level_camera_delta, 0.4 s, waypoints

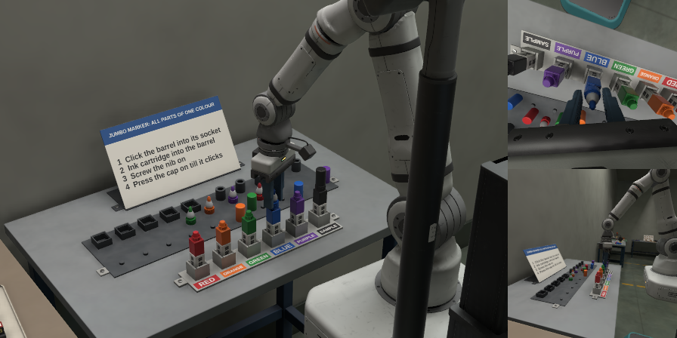R 35 920 1483, 0 100 0, -53 0 -85, 30. Base. Camera 1036, 0 49 87, 100 1 0

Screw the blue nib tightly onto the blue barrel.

R500499500500443500500
